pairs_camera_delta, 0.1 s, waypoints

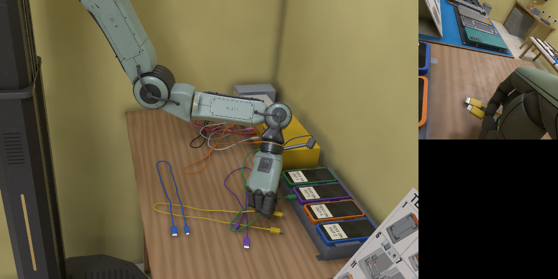R 162 200 1298, 6 88 47, -43 44 -78, 0, tips 23 48 129, 26 64 130, 8 52 80, -13 49 72. Base. Camera 830, 5 -87 -49

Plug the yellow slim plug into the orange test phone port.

position x=+0 y=-7 z=-4 rotation rx=-0.1 ry=-0.2 rz=+0.1 thumb thumb_x=+2 thumb_y=+17 thumb_z=-10 index index_x=+3 index_y=-17 index_z=-11 middle middle_x=+0 middle_y=+0 middle_z=-3 ring ring_x=+0 ring_y=+1 ring_z=-3 | base forward=+0 left=+0 turn_left=+0.0
